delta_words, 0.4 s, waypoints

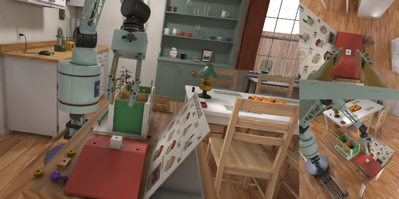R -73 244 805, -4 91 -42, -100 0 9, 56. Base. Camera 496, 3 28 96, 99 -11 0

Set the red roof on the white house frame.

R left 1 down 112 near 6 B500500500
